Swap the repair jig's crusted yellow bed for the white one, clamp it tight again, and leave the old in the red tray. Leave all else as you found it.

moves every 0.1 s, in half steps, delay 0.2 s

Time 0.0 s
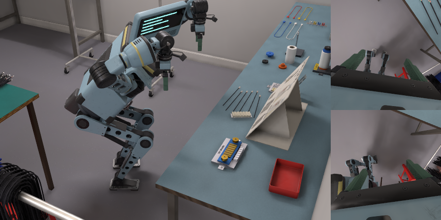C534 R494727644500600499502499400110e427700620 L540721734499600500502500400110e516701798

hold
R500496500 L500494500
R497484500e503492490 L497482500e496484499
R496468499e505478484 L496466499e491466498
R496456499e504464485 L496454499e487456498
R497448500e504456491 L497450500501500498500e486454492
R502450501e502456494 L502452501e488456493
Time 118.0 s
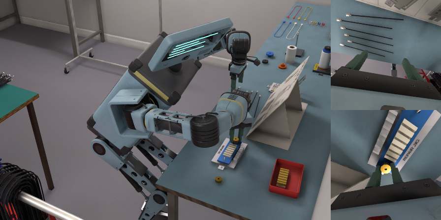C534 R570766584500600500400500501027e529701519 L581743659500600500452500412097e580709733

hold
hold
R503498500500450500513e500500500
R501498498500400500500
R501498498500382500500
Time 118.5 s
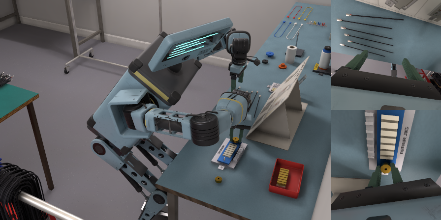C534 R570766584500600500400500503029e529701519 L581743659500600500452500412097e580709733

R500500500500380500500e501512498
R500500500500382500500
R500500500500382500500
R500502500500386500500e501512498
R500502500500388500500
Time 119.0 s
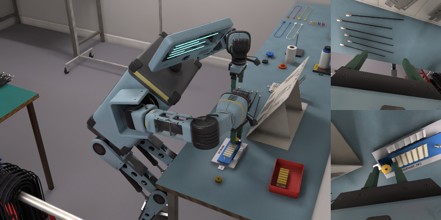C534 R571765584500600500455500411040e530705518 L581743659500600500452500412097e580709733

R498500499499388502500e503508502
R498500499500390500500
R500500500502390501500e500508497
R500500500500388500500
R502500501500388500500
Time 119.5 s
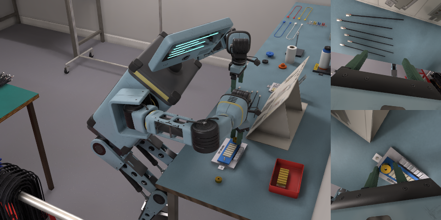C534 R570765584500600500556500417040e530708517 L581743659500600500452500412097e580709733

R500500500500390500500e502506501
R500500500500388500500
R500500500500388500500
R500502500502390501500e502506501
R500500500502388501500
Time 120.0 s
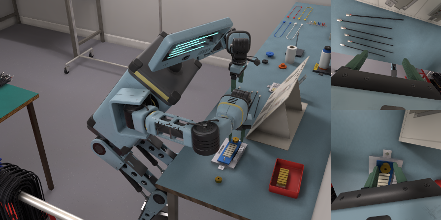C534 R570765584500600499600500510040e530711517 L581743659500600500452500412097e580709733

R500500500500388500500
R500500500501388498500e500504500
R500500500502388501500
R498500499500388500500
R500502500500418500460
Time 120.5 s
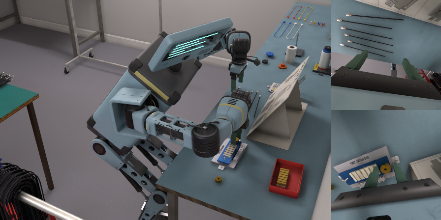C534 R571765584500600500539501592040e531712517 L581743659500600500452500412097e580709733

R500500500500502500500e500496500
R500500500500578500500e498488499
R500500500500608500500
R500500500498614499500
R500500500498612499500e500490503
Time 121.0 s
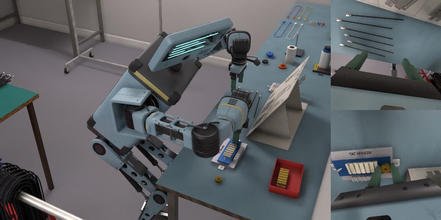C534 R570765584500600500552500585027e530712517 L581743659499600500452500412097e580709733

R500500500500612500500
R500498500500612500500
R502498501500610500500e500488503
R502498501497612500500
R502498501497612500500
